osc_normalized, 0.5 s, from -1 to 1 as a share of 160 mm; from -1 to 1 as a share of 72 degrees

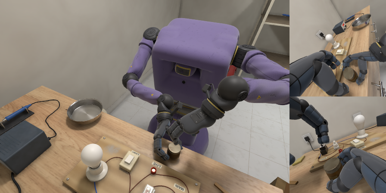R 693 103 821, 40 78 -48, 89 -45 0, 54, tips 17 5 105, 26 75 107, 7 75 107. L 684 128 914, -1 -1 -100, -75 67 0, 55, tips 17 -5 106, 26 -75 107, 7 -75 107. Camera 1034 157 1329, -70 -35 -62, -47 88 3

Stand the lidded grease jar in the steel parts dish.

[0.001, 0.000, 0.040, -0.177, 0.089, 0.000, -0.31, 0.000, 0.000, 0.000, 0.000, 0.000, 0.000, 0.000, 0.000, 0.000, -0.195, 0.501, 0.165, 0.006, -0.005, 0.194, -0.31, 0.000, 0.000, 0.000, 0.000, 0.000, 0.000, 0.000, 0.000, 0.000]
